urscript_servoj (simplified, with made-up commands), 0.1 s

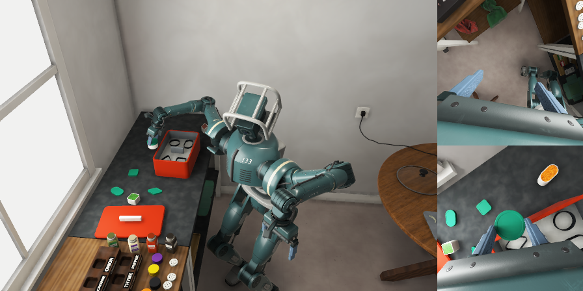R joints 86 119 -77 118 -102 88 -119, 246 -601 188, 16 -32 -93, -89 -45 0, 60. L joints 6 128 4 91 129 -98 4, 345 468 368, 0 0 -100, 0 -100 0, 110. Torso joints 350. Base. Camera 975 976 1351, -49 -65 -58, -78 62 -2
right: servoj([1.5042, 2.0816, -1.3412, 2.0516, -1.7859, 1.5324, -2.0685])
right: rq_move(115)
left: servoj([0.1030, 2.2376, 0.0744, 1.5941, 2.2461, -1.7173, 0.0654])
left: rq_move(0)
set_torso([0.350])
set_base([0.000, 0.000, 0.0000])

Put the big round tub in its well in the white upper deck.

right: servoj([1.5041, 2.0814, -1.3403, 2.0522, -1.7861, 1.5336, -2.0679])
right: rq_move(137)
left: servoj([0.1039, 2.2371, 0.0739, 1.5943, 2.2458, -1.7171, 0.0653])
set_base([0.000, 0.000, -0.0085])
